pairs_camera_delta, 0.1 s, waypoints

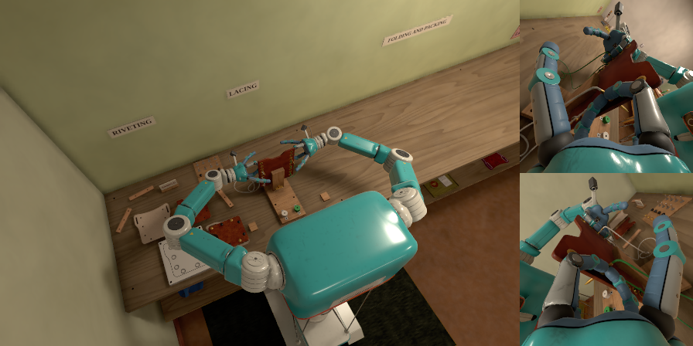R 128 -76 1426, -91 41 -4, 18 49 86, 0, tips 0 -6 112, 79 0 120, 0 7 112, -79 0 121. L 6 -27 1404, 92 -28 29, 8 -58 -81, 0, tips 0 6 111, 79 0 120, 0 -7 111, -80 0 120. Base. Camera 1379, -5 -54 -84

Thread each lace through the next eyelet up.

R: position x=+0 y=-1 z=-1 rotation rx=+0.0 ry=-0.2 rz=-0.3 grip=+7 thumb thumb_x=+0 thumb_y=-4 thumb_z=-1 index index_x=+1 index_y=+0 index_z=+0 middle middle_x=+0 middle_y=+5 middle_z=-1 ring ring_x=+0 ring_y=+0 ring_z=+0 | L: rotation rx=+0.1 ry=+0.5 rz=+0.5 grip=+8 thumb thumb_x=+0 thumb_y=+5 thumb_z=+0 index index_x=+1 index_y=+0 index_z=+0 middle middle_x=+0 middle_y=-5 middle_z=+0 ring ring_x=+0 ring_y=+0 ring_z=+0 | base forward=+0 left=+0 turn_left=+0.0
